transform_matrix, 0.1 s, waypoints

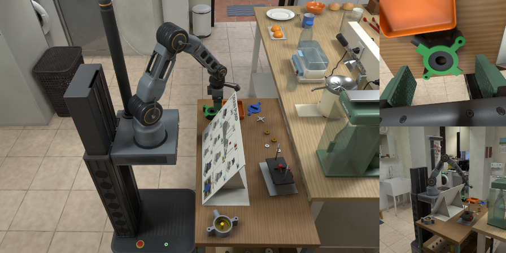R 374 247 985, 1 1 -100, 4 -100 -1, 88. Base. Camera 301 -969 1964, -4 72 -69, 100 2 -4
matrix: 0.999 0.038 0.012 0.374 0.038 -0.999 0.006 0.247 0.012 -0.005 -1.000 0.985; gripper: 0.088
base: 0.000 0.000 0.000

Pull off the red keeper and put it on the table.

matrix: 1.000 0.028 0.010 0.462 0.028 -1.000 0.004 0.222 0.010 -0.004 -1.000 1.060; gripper: 0.048
